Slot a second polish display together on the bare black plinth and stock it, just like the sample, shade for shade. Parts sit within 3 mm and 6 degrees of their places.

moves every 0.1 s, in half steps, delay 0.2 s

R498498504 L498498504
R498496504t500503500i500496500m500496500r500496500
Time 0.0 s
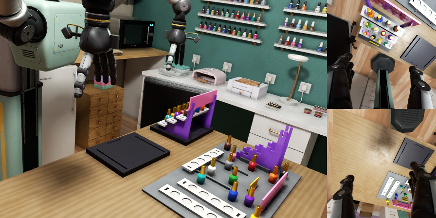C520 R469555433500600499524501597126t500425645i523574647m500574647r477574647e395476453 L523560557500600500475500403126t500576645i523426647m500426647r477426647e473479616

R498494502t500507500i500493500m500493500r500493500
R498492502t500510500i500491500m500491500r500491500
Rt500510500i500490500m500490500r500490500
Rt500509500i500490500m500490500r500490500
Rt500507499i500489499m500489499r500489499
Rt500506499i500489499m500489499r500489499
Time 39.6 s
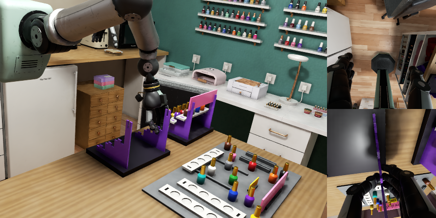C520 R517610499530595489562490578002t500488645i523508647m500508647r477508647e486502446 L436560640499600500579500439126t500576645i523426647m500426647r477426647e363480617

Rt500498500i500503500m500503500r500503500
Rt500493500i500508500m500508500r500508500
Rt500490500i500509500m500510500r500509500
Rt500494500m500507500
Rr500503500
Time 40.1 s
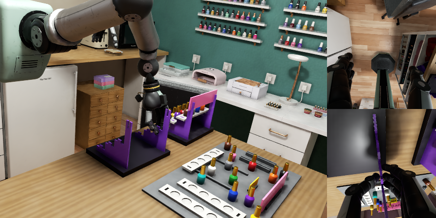C520 R517610499530595489562490578011t500485645i523513647m500513647r477513647e486502446 L436560640499600500579500439126t500576645i523426647m500426647r477426647e363480617

hold
R496494500
R496476500
R498452500
R498420500
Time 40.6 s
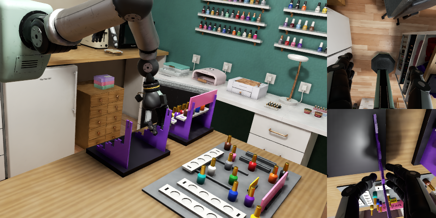C520 R516609499530595489562490578020t500480645i523518647m500518647r477518647e485500446 L436560640499600500579500439126t500576645i523426647m500426647r477426647e363480617

R500396498500498500500
R510390485502488502500
R526398467502476504500e425458457
R547422441503460506500e426480449
R564450423505444511500e439500450
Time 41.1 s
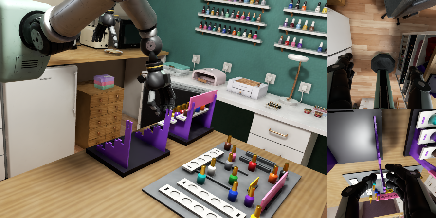C520 R518585497530595491557490582020t500480645i523518647m500518647r477518647e469488438 L436560640499600500579500439126t500576645i523426647m500426647r477426647e363480617

R571478414505436511500
R575496410503434510500
R573508414501434510500
R570516416499434510500
R571524414497434510500
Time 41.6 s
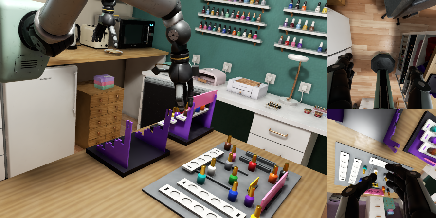C520 R537577475519598509508490599020t500480645i523518647m500518647r477518647e461489431 L436560640499600500579500439126t500576645i523426647m500426647r477426647e363480617

R571530412495434509500
R566534419495442507500
R557534430493448505500
R552536436493452505500
R547538441494456503500
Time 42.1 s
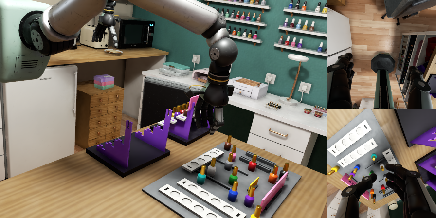C520 R556585453502599512452490587020t500480645i523518647m500518647r477518647e480493446 L436560640499600500579500439126t500576645i523426647m500426647r477426647e363480617

R545544443494458503500
R533544458494468501500
R519540472496480500500
R506522487498490498500
R497506496
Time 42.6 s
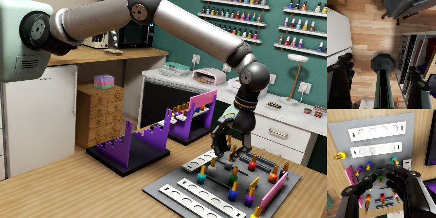C520 R569597440494600506424491565020t500480645i523518647m500518647r477518647e495507458 L436560640499600500579500439126t500576645i523426647m500426647r477426647e363480617

hold
hold
hold
R498498500
B502499500
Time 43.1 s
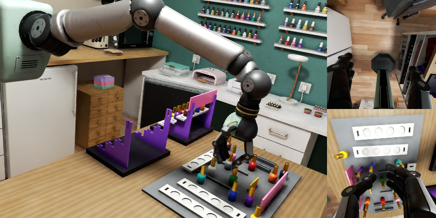C520 R569599439494600506422492562020t500480645i523518647m500518647r477518647e495508458 L436560640499600500579500439126t500576645i523426647m500426647r477426647e363480617

B512495500
B525489500
B536483500
B543480501
B546479501
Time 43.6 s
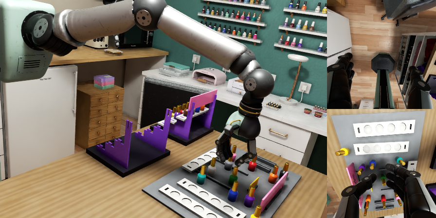C520 R575598442495600506422492562020t500480645i523518647m500518647r477518647e504508463 L442559643500600500579500439126t500576645i523426647m500426647r477426647e373480621

B543480500
R490492497500500500500 B533484500
B521490500
hold
hold
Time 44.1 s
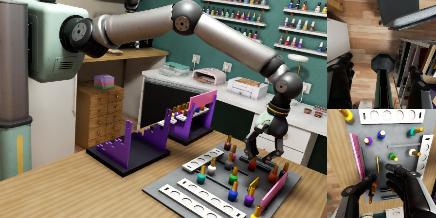C520 R599600454493600505422491562020t500480645i523518647m500518647r477518647e524507473 L465561655499600500579501439126t500576645i523426647m500426647r477426647e391479632

hold
hold
hold
hold
hold
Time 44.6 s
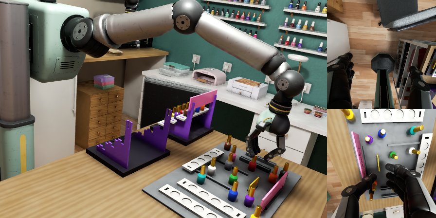C520 R597599454494600506422492562020t500480645i523518647m500518647r477518647e524508473 L464560655500600500579500439126t500576645i523426647m500426647r477426647e391480632

hold
hold
hold
R496504500
R496516500
